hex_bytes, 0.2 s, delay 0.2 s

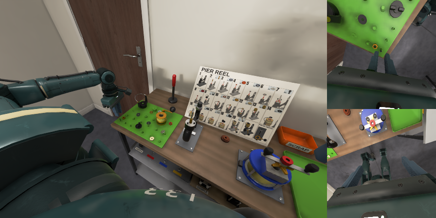R 296 163 52, 0 100 0, 80 0 -60, 110. L -246 411 459, 1 100 0, -27 0 -96, 18. Base. Head 37 40. Camera 480, 0 64 77, 100 0 0

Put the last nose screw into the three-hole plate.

8008008008008008000008028008D1800800800D53800800800800800
